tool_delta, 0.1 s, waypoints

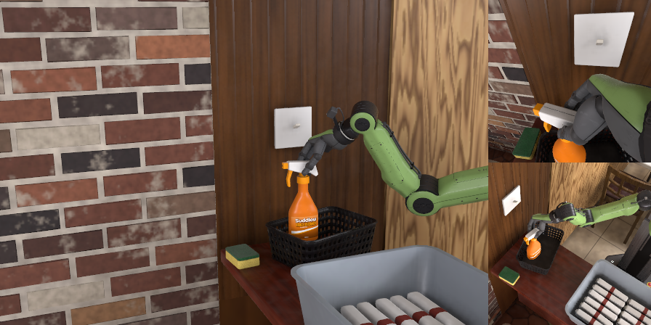R 152 347 1448, -56 82 -14, -27 -2 96, 18, tips 16 22 125, 24 55 125, 5 56 125, -12 53 122. Camera 600, 0 22 98, 100 2 0

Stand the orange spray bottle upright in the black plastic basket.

R486500520499500502485t501538486i495479490m500488494r500494497
